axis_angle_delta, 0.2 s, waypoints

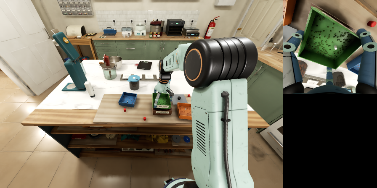R 477 -148 111, -1 1 -100, 44 90 1, 132, tips 0 -71 148, 67 38 148, -64 35 147. Base. Camera 49 177 629, 68 -29 -67, -39 -92 0

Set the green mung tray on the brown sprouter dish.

position: -0.3 -0.8 0.0; rotation: -0.21 0.13 0.97 1.9; gripper: 11.8; thumb: 0.0 0.7 0.1; index: -1.6 -0.5 0.4; middle: 1.7 -0.6 0.3
base: 0.0 0.0 0.0
